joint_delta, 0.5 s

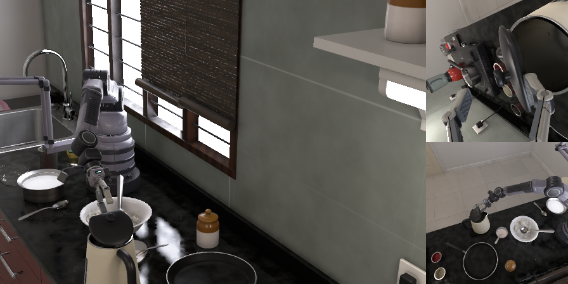R joints 31 60 57 59 26 16, 663 -319 279, 80 -5 -60, -60 4 -80, 60. Camera 2065 -925 1048, -78 52 -36, 55 84 2

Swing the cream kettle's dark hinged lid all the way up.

R483552329398539644499
